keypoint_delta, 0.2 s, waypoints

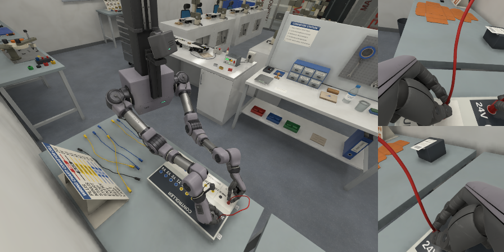R 193 851 282, 70 71 5, -12 18 -98, 0, tips 16 36 125, 21 52 125, 5 45 63, -12 43 56, -28 40 51. L 270 849 372, -44 72 -53, -85 -14 51, 0, tips 16 -37 125, 21 -53 125, 5 -45 63, -12 -43 56, -28 -40 51. Base. Camera 936, 4 68 73, 100 -6 0

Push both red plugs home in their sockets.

R498506503498501500498501500t500514495i499488495m500500500r500500500l500500500 L498506503500501502500501502t500484495i499513495m500500500r500500500l500501501
